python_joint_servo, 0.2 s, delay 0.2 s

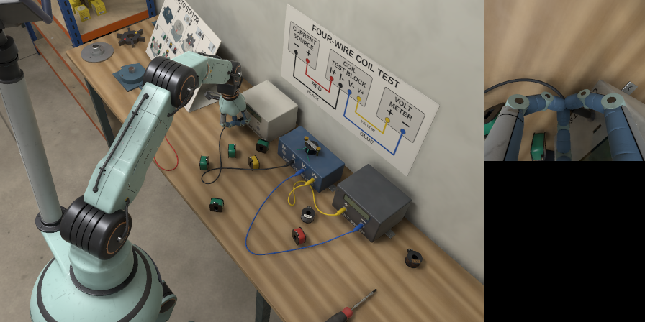R joints -26 48 73 -9 45 32, 564 274 33, 13 1 -99, 99 0 13, 0, tips 0 -6 132, 9 4 133, -7 3 132. Torso joints 265. Base. Camera -86 -629 1173, 38 51 -77, 80 -60 0
arm.servo_j([-0.456, 0.839, 1.276, -0.163, 0.784, 0.556])
arm.gripper.move(0.000)
arm.move_thumb(0.000, -0.006, 0.132)
arm.move_index(0.009, 0.004, 0.133)
arm.move_middle(-0.007, 0.003, 0.132)
torso.move(0.265)
base.move(0.000, 0.000, 0.000)

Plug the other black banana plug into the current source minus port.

arm.servo_j([-0.448, 0.867, 1.220, -0.155, 0.811, 0.540])
arm.move_thumb(0.000, -0.003, 0.130)
arm.move_index(0.003, 0.001, 0.129)
arm.move_middle(-0.002, 0.001, 0.129)
